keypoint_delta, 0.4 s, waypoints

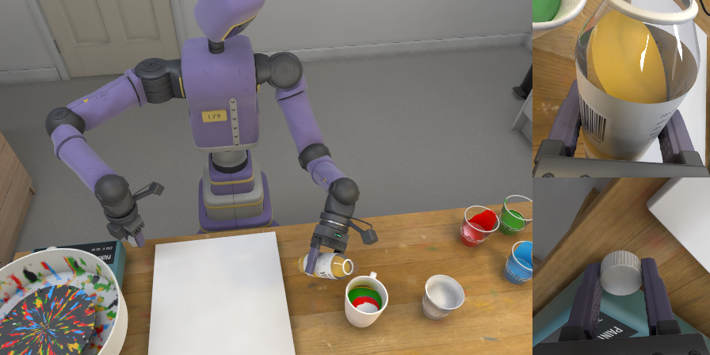R -326 820 555, 0 100 0, 85 0 -53, 30. L 105 787 445, -31 53 -79, -78 -61 -10, 50. Camera 882, -1 74 67, 100 1 0

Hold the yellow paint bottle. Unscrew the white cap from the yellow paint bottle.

R499545501507500500490500498 L500500500505503501495495500
